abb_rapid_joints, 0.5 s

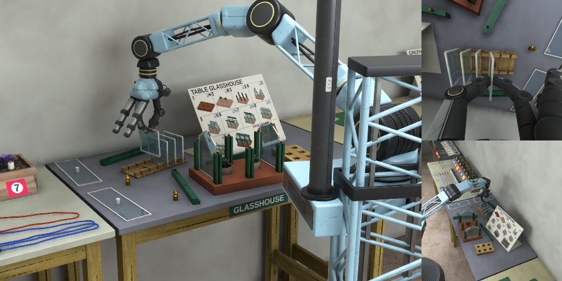R joints -25 58 33 57 -28 71 -74, 729 569 155, -1 3 -100, -61 79 3, 0, tips 0 -12 176, 30 116 165, 0 9 178, -30 116 165. Torso joints 471. Base. Camera -1418 648 792, 94 -13 -31, -14 -99 -1
MoveAbsJ [-25.0,58.4,33.4,57.5,-28.3,70.6,-73.9], vmax, fine, tool0;
g_MoveTo 0.0;
Set_thumb [0.0,-12.4,175.6];
Set_index [30.3,116.0,164.5];
Set_middle [0.0,8.9,177.9];
Set_ring [-30.3,115.5,164.7];
Set_torso [471.2];
Set_base [0.0,0.0,0.0];

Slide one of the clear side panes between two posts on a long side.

MoveAbsJ [-23.2,49.2,33.3,60.5,-24.1,75.5,-66.6], vmax, fine, tool0;
Set_thumb [0.0,1.6,169.6];
Set_index [30.3,102.5,173.2];
Set_middle [0.0,-12.1,167.4];
Set_ring [-30.3,101.1,173.7];
